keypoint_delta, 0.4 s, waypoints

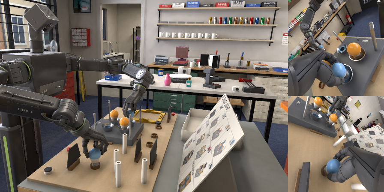R -169 408 708, 0 100 0, 81 0 59, 38, tips 13 14 104, 20 64 105, 5 65 105, -8 36 47, -18 35 43. L -60 365 1018, -2 100 1, 58 0 81, 37, tips 12 -14 104, 21 -64 105, 5 -64 105, -8 -36 47, -18 -35 43. Base. Camera 476, 1 26 97, 100 -3 0

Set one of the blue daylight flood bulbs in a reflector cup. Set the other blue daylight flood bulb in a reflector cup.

R500500500512500509488500491t501515497i499492499m500492498r500499501l500500500 L500501501493499509508500490t500501500i500499500m500499500r500500500l500500500 B500500500
